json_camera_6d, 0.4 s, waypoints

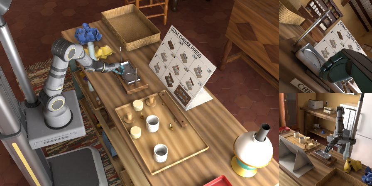R -115 -124 1761, 39 50 77, 85 -52 -10, 0, tips 12 35 104, 17 45 104, 3 46 106. Camera 2084, 1 -67 -74
{"arm": {"position": [-0.115, -0.124, 1.761], "rotation": [-0.352, -0.694, 0.627, 0.850, -0.517, -0.095], "gripper": 0.000, "thumb": [0.012, 0.035, 0.104], "index": [0.017, 0.045, 0.104], "middle": [0.003, 0.046, 0.106]}}

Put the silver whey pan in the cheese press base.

{"arm": {"position": [-0.114, -0.125, 1.761], "rotation": [-0.339, -0.699, 0.629, 0.853, -0.510, -0.107], "gripper": 0.003, "thumb": [0.012, 0.032, 0.104], "index": [0.016, 0.047, 0.105], "middle": [0.005, 0.049, 0.106]}}
